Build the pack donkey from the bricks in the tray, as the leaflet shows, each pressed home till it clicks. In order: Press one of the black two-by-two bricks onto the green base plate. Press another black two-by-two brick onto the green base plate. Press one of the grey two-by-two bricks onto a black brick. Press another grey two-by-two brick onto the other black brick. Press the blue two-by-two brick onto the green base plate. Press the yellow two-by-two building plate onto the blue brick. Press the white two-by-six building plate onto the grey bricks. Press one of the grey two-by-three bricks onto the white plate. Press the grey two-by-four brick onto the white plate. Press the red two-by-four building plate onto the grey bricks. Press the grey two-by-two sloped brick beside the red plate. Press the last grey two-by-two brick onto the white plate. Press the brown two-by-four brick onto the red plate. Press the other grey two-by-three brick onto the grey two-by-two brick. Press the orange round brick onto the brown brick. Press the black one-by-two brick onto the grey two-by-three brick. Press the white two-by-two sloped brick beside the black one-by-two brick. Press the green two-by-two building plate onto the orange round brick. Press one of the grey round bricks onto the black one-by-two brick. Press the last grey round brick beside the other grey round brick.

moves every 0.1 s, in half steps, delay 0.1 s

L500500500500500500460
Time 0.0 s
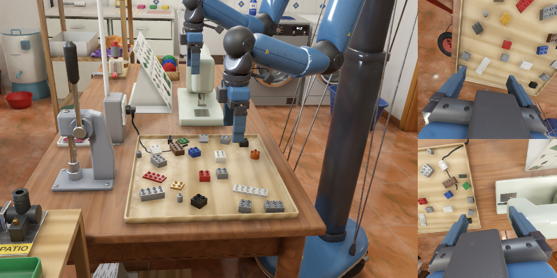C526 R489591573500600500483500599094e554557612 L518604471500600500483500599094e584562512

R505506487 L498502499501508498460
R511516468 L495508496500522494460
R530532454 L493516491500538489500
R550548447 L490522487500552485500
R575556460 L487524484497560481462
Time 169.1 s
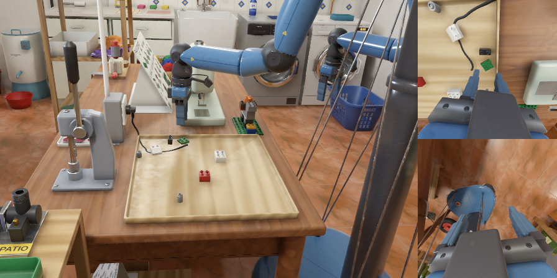C526 R623623604500600500574500568094e675557544 L478631546501600500509500600036e550561510

L464532493500484500500
L486520497500492500500
hold
hold
hold
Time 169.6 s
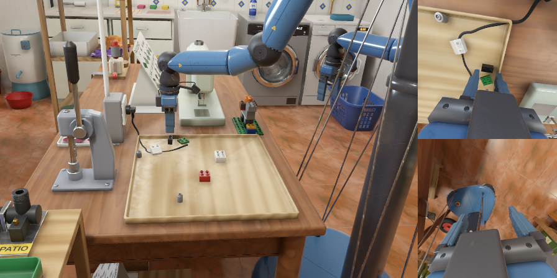C526 R623623604500600500574500568094e675557544 L471637545501600500497500600036e541558513

L500524500
L497546499501500502500
L497550499
L498540501
L500522500
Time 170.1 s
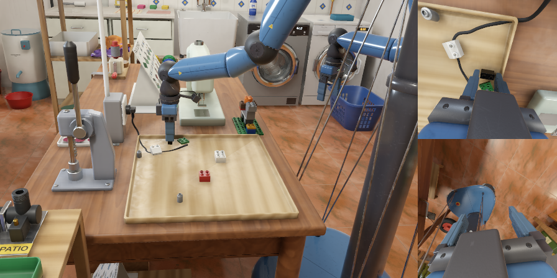C526 R623623604500600500574500568094e675557544 L470646545500600500497500600036e538557514

hold
hold
L500500500500502500483
L500500500
hold
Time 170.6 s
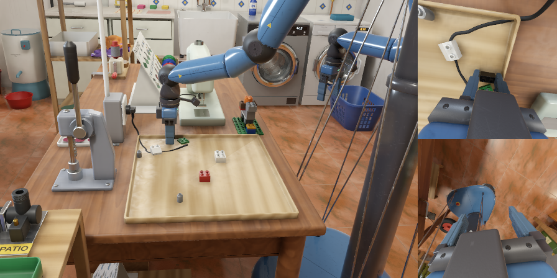C526 R623623604500600500574500568094e675557544 L470647545500600500498500600036e537556514

hold
hold
hold
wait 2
L500474500
L507448503500504500500
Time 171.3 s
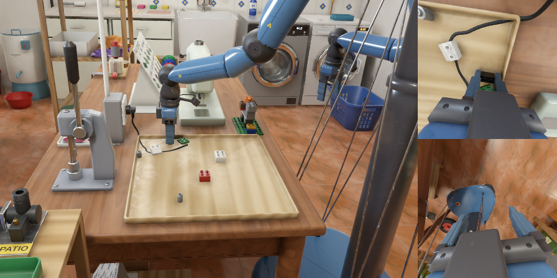C526 R623623604500600500574500568094e675557544 L470647545500600500498500600030e537556514

L537438518500520500500
L572438538500540500500
L597446550500556500500
L609456556499566498500
L614462560499568498500
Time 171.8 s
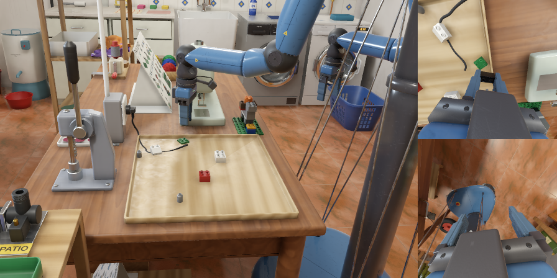C526 R623623604500600500574500568094e675557544 L487631553499600500530500595030e552561510

L616464559499568498500
L615464557501568497500
L615462557501568497500
L616462559502568499500
L614462560502568499500
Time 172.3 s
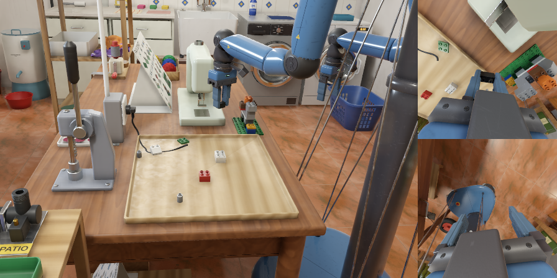C526 R623623604500600500574500568094e675557544 L518621569499600500581501558030e566564506

L608464555499566498500
L597470550499558498500
L569490537501542497500
L542508522501526497500
L518510509
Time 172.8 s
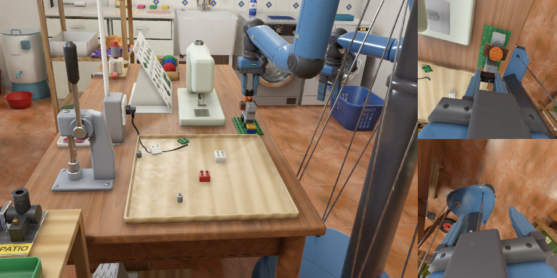C526 R623623604500600500574500568094e675557544 L542614581500600500599500512030e569564506

L507502503
hold
hold
L500512500
L501524502498502501500
L501524502
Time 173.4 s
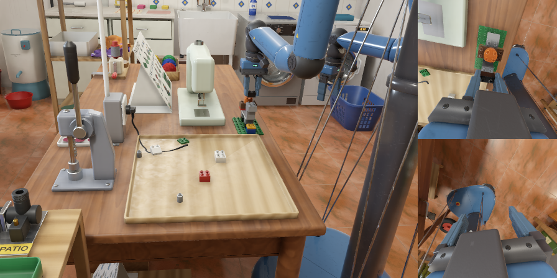C526 R623623604500600500574500568094e675557544 L543616582500600501600500509030e569564506

L500516500
L499512498
L500510500
L500506500
hold
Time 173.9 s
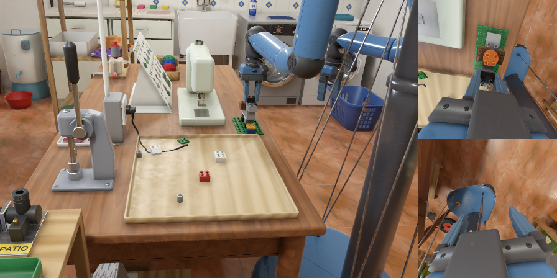C526 R623623604500600500574500568094e675557544 L543621582500600500600500509030e569564506

hold
L500506500
L500508500
L500510500
L500508500
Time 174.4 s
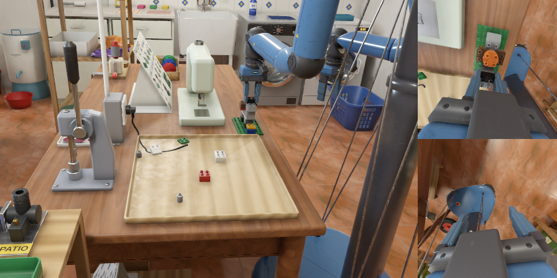C526 R623623604500600500574500568094e675557544 L543622582500600500600500508030e569564506

hold
hold
L500504500
L500502500500500500510
L500500500
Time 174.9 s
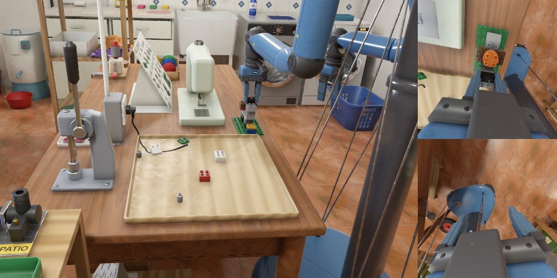C526 R623623604500600500574500568094e675557544 L543622582500600500600500508030e569564506

hold
hold
hold
hold
L500496500
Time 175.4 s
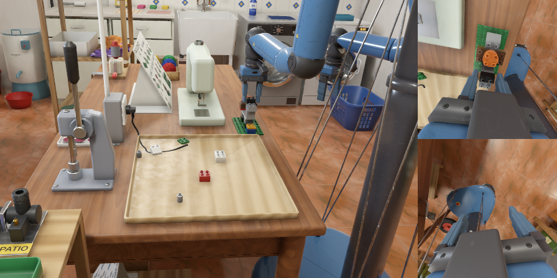C526 R623623604500600500574500568094e675557544 L543622582500600500600500508040e569564506

L500476500
L496454498500498500503
L476440483500496500500
L452442465500494500500
L425476447500492500500
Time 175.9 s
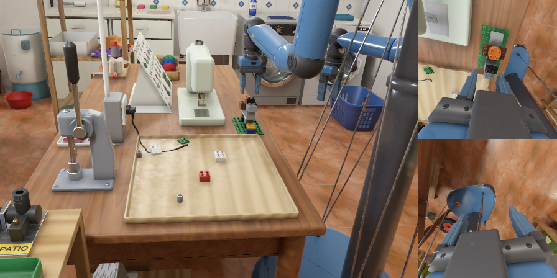C526 R623623604500600500574500568094e675557544 L541613581500600500600500510043e569564506

L407514435500488500500
L401532430498488501500
L401534430498488501500
L401534430498488501500
L401534430498488501500
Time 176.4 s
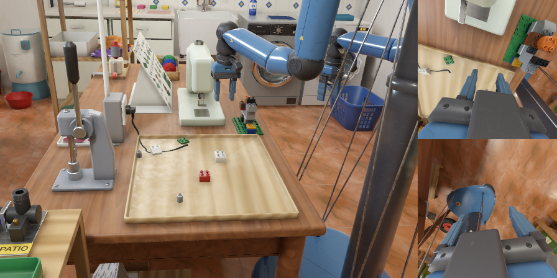C526 R623623604500600500574500568094e675557544 L514616562500600501598500521043e568564503

L401534430498488501500
L401534430498486501500
L401534430499486503500
L399534431501488502500
L399534431500488500500
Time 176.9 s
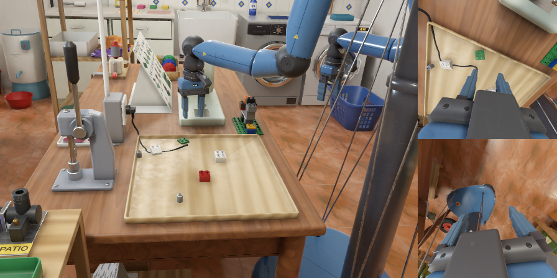C526 R623623604500600500574500568094e675557544 L487625543500600500595500533043e559563506

L401532430498488501500
L408530433498488501500
L419528442499490503500
L444530461499494503500
L471530479498496501500
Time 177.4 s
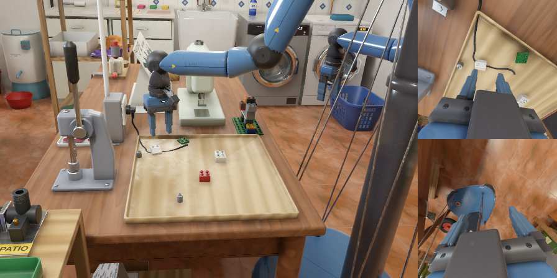C526 R623623604500600500574500568094e675557544 L463633527500600501591499542043e540558507

L489518491
hold
L501500502
hold
L500504500
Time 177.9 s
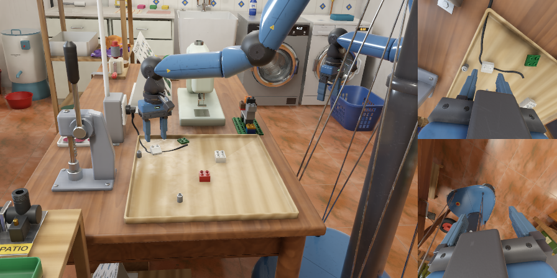C526 R623623604500600500574500568094e675557544 L460636525500600500590500543043e535556507

L500524500
L500544500
L500548500
L498540501
L500524500
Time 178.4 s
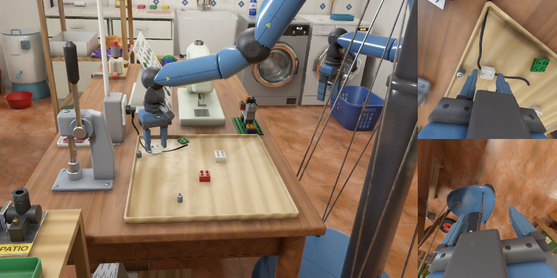C526 R623623604500600500574500568094e675557544 L460645525500600500590500543043e532555508

hold
hold
L502498499501500502476
hold
L500500500
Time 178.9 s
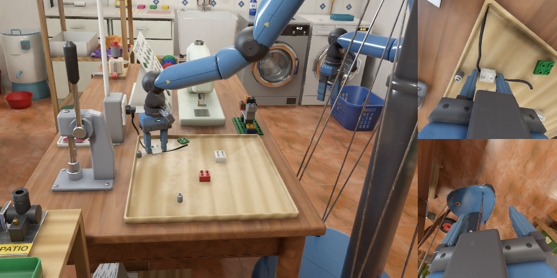C526 R623623604500600500574500568094e675557544 L460647525500600500590500543043e531554508

hold
hold
hold
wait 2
L500476500
L505452504500502500500
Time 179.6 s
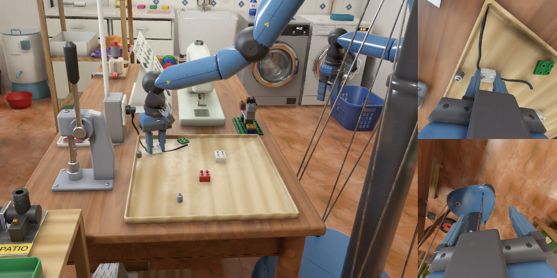C526 R623623604500600500574500568094e675557544 L460647525499600500590500543030e531554508

L530440518500504500500
L558438535499506498500
L582448548499510498500
L596458558500512500500
L602464563500512500500
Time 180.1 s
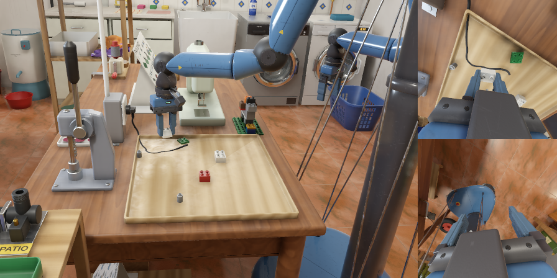C526 R623623604500600500574500568094e675557544 L468634530499600500592501540030e546560507

L602466563501512497500
L602466561501512497500
L602464561502514499500
L604464562502514499500
L602464563501512497500
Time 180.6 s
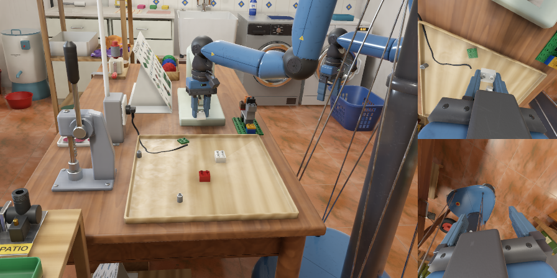C526 R623623604500600500574500568094e675557544 L499623548499600500596501527030e565564503

L602464563499512498500
L604464562501512497500
L602464563502512499500
L600468560502512499500
L595480556501512497500
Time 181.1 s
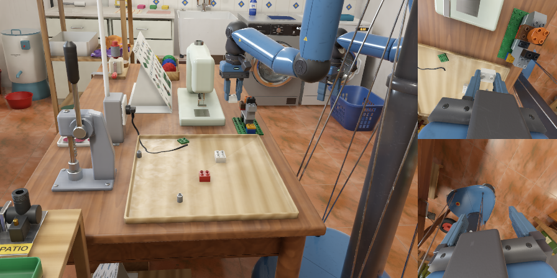C526 R623623604500600500574500568094e675557544 L524614563499600500598501517030e571564499

L581496551501510497500
L550518531
L522530514
L507522503
L502508499500502500500
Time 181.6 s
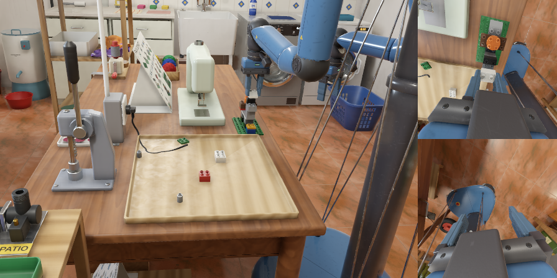C526 R623623604500600500574500568094e675557544 L544614575500600500600500510030e571564501

hold
hold
L499512503
L498524504
L499524503
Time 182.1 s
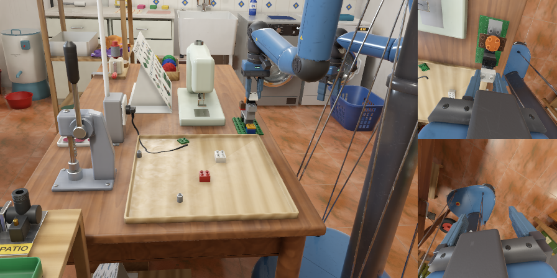C526 R623623604500600500574500568094e675557544 L544615575500600500600500509030e571564500

L499518503
L499514503
L499510503
hold
hold
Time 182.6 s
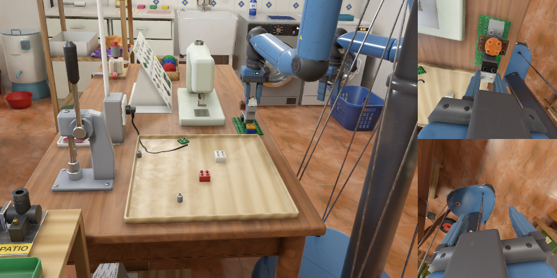C526 R623623604500600500574500568094e675557544 L544621576500600500600500509030e571564501

L500508500
L500510500
L500512500
L500514500
hold
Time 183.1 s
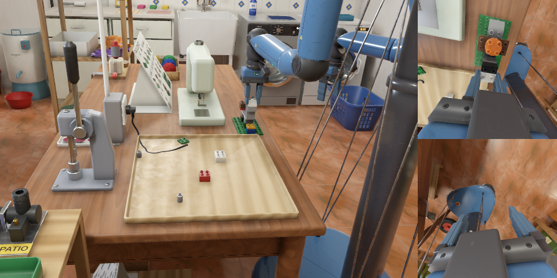C526 R623623604500600500574500568094e675557544 L544622576500600500600500509030e571564501

hold
L500506500
L500500500500500500510
hold
hold
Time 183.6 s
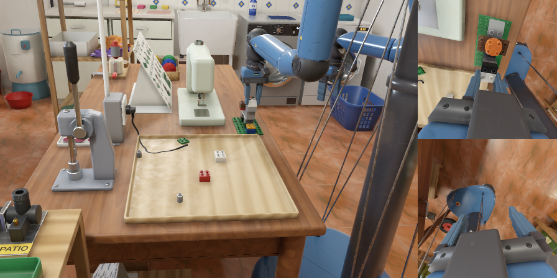C526 R623623604500600500574500568094e675557544 L544622576500600500600500509030e571564501

L502500499
L502496499
L500476500
L496456498500498500503
L475444488500494500500
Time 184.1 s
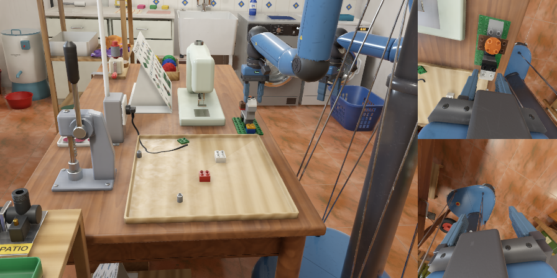C526 R623623604500600500574500568094e675557544 L544618576500600500600500509043e571564501

L450446476499488498500
L423482463499482498500
L408524454500480500500
L402544449500478500500
L399546448498476501500
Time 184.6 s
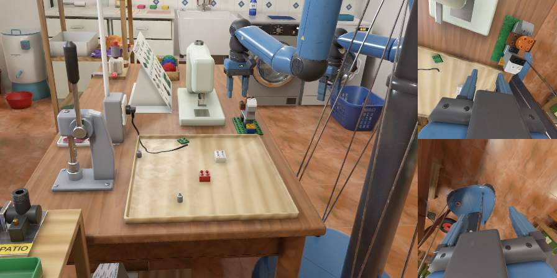C526 R623623604500600500574500568094e675557544 L528613569501600500598499521043e570564501

L397546449499476503500
L398546451499476503500
L400546450498476501500
L400546450500478500500
L407542453501480502500
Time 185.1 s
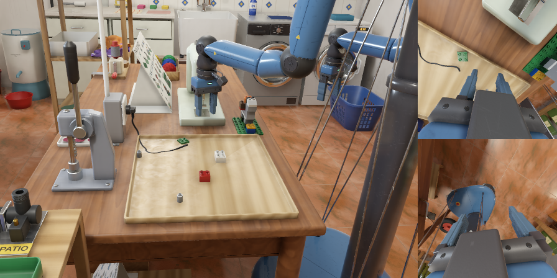C526 R623623604500600500574500568094e675557544 L498626554501600500590499544043e563564505

L418538459499482503500
L446536471499488503500
L473532485498492501500
L491520494
L497506499
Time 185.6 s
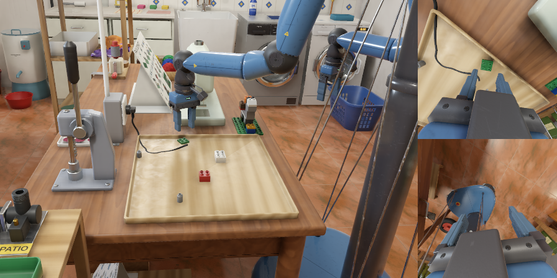C526 R623623604500600500574500568094e675557544 L483636546501600500584499555043e552562509

hold
hold
L500516500
L498534501
L498542501501502502500
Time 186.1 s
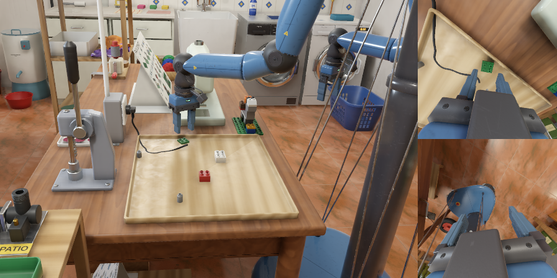C526 R623623604500600500574500568094e675557544 L482639546500600500583500555043e551561509

L500542500
L502536499
L500526500
L500514500
hold
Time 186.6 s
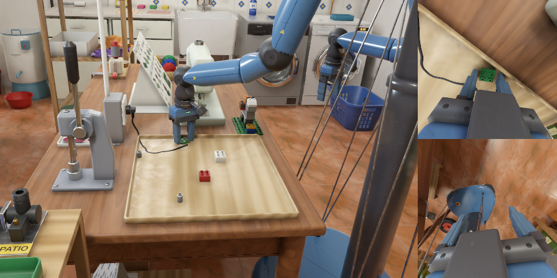C526 R623623604500600500574500568094e675557544 L482649546500600501584500554043e548560511

hold
L502500499500500500476
hold
hold
hold
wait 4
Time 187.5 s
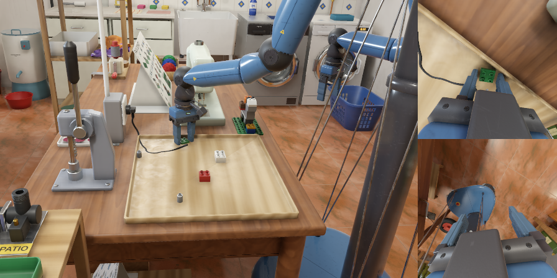C526 R623623604500600500574500568094e675557544 L482649546500600501584500554041e548560511

hold
hold
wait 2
L500476500
L503452501
L521434505500504500500
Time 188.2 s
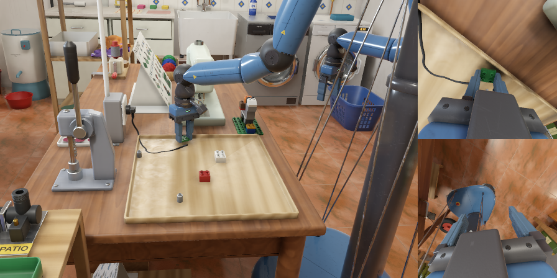C526 R623623604500600500574500568094e675557544 L482645546499600501584500554031e549561510

L546424510500508500500
L576430518499512498500
L596440524499516498500
L605446525500520500500
L606446527502520499500
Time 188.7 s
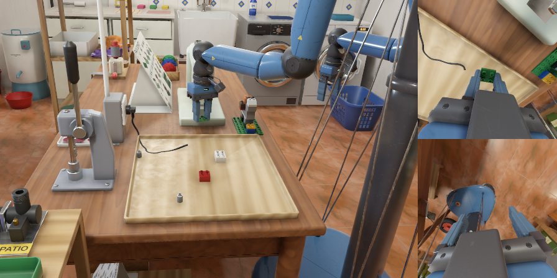C526 R623623604500600500574500568094e675557544 L500627550499600500589501545031e563564504

L605448532501520497500
L600454543499520498500
L587466566499520498500
L573478588501520497500
L563484602501522497500
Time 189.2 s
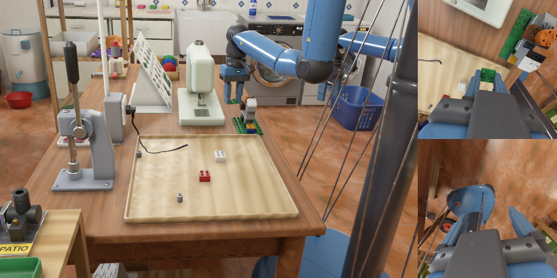C526 R623623604500600500574500568094e675557544 L526615563499600500596501528031e573564497

L558488606501522497500
L555490601502520499500
L550492587502516499500
L535504561502512499500
L518514534
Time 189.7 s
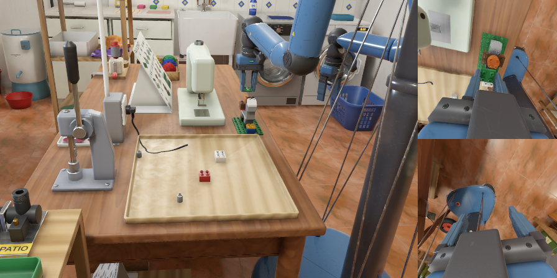C526 R623623604500600500574500568094e675557544 L541613588500600500599500511031e567563512

L507512514
L502504503500502500500
hold
hold
L501512502
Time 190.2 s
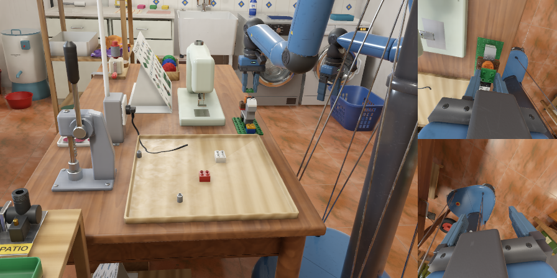C526 R623623604500600500574500568094e675557544 L542615591500600500600500509031e566563515

L501524502
L500524500
L500518500
L500514500
L500510500
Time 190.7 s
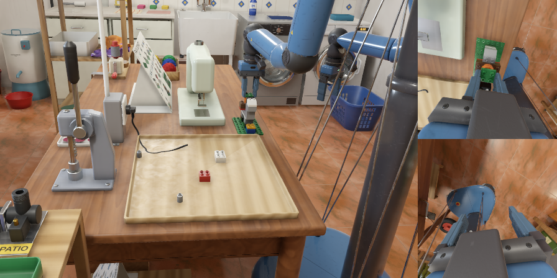C526 R623623604500600500574500568094e675557544 L542620591500600500600500509031e566563515

L500506500
hold
hold
L500508500
L500514500
L500518500
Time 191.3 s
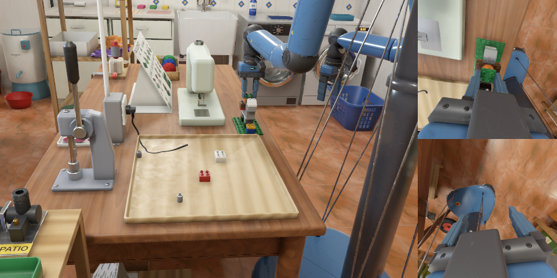C526 R623623604500600500574500568094e675557544 L542621591500600500600500509031e566563515

L500518500
hold
hold
L500508500
L500502500500500500510
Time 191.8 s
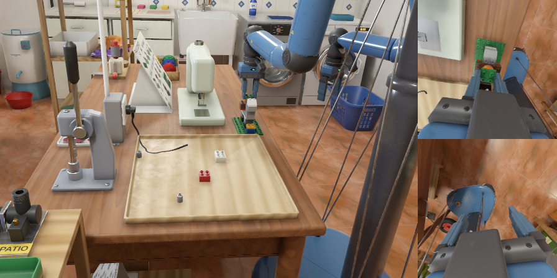C526 R623623604500600500574500568094e675557544 L542622591500600500600500509031e566563515

L500500500
hold
hold
L499496498
L499474498
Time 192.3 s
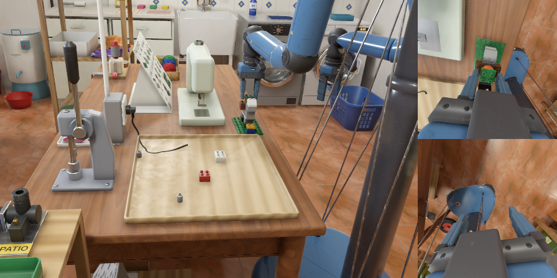C526 R623623604500600500574500568094e675557544 L542622592500600500600500509041e566563515

L499450496500500500486
L489436474500496500500
L477440445499492498500
L463472414499488498500
L454506391500486500500
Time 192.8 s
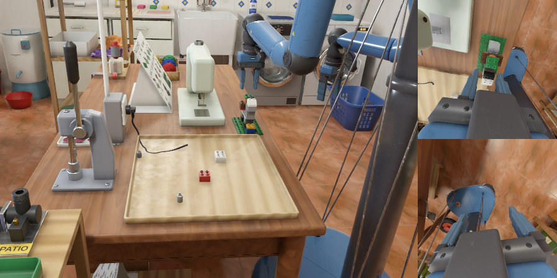C526 R623623604500600500574500568094e675557544 L540609586500600501599500512033e567563511

L452522380498486501500
L451526379498484501500
L450526381498484501500
L451526383498486501500
L450524381498484501500
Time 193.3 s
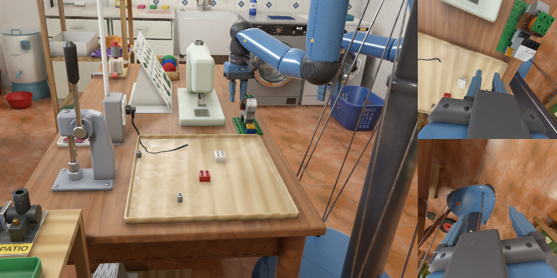C526 R623623604500600500574500568094e675557544 L526613555500600501597500525027e576564493

L447524384498484501500
L434524390498486501500
L426526396498486501500
L429524393498486501500
L441524385498486501500
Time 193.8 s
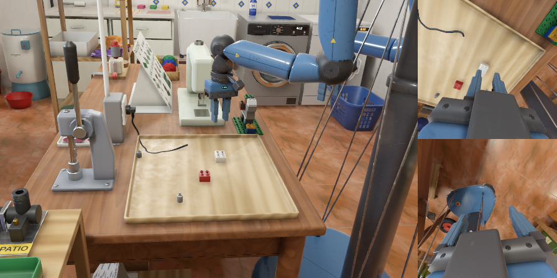C526 R623623604500600500574500568094e675557544 L510620525501600501592499538027e583563494

L455524378497484502500
L470524375497484502500
L473524376498484501500
L467526375497484499500
L460526375497484499500
